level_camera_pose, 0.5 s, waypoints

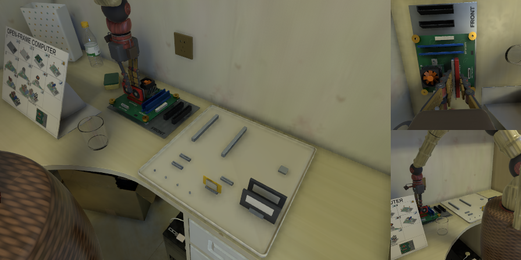R -245 501 790, 0 100 -1, -59 -1 -81, 17. Base. Camera 1379, 0 68 73, 100 0 0
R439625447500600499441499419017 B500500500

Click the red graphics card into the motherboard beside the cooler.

R439627447500600500441500419000
